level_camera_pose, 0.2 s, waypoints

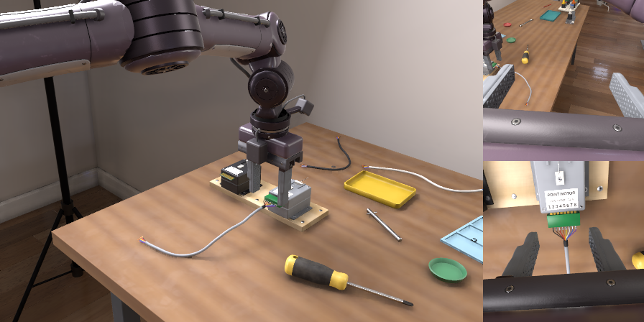R 59 461 816, 2 100 3, 73 0 -68, 57. L -425 174 765, 84 24 -49, -51 1 -86, 110. Base. Camera 535, 1 44 90, 100 -2 0
R515615454502600503573500432057 L394544441584524451449501414110 B500500500

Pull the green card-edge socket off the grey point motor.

R517620455502600503573500432051 L394543441
